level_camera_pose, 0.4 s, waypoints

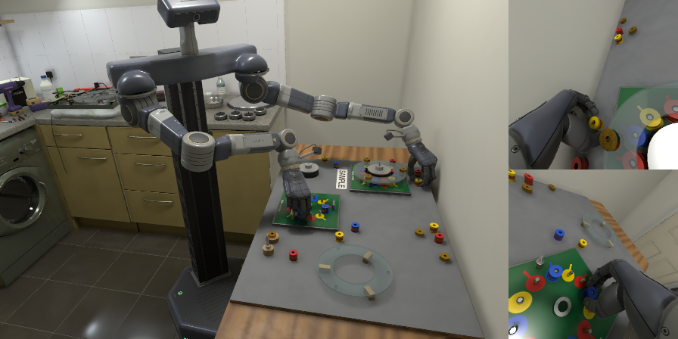R 113 659 969, 0 100 0, 23 0 -97, 17, tips 15 30 124, 23 61 126, 6 62 125, -10 42 58, -21 41 53. L 566 675 1158, 0 100 0, -47 0 88, 34, tips 15 -22 124, 24 -72 125, 6 -72 125, -10 -40 66, -22 -39 59. Base. Camera 707, -3 45 89, 100 6 0
R528665492500600500523500403017t500500500i500500500m500500500r500500500l500500500 L641669540500600500453500588034t500500500i500500500m500500500r500500500l500500500 B500500500

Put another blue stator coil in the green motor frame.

R528665492500600500524500403002t500503500i500499499m500498499l501500500 L642669540500600500453500588027t500494500i500506500m500504501
